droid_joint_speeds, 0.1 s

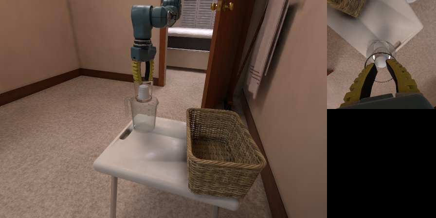R joints -6 -67 65 91 0 -89 -54, 182 -41 648, 0 0 -100, 87 -50 0, 27. Torso joints 342. Base. Camera 805 215 871, -86 -23 -46, -28 96 4

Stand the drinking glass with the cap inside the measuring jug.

[0.01, 0.40, -0.36, -0.54, 0.00, 0.51, -0.01, 0.68, 0.000, 0.000, 0.000, 0.00]
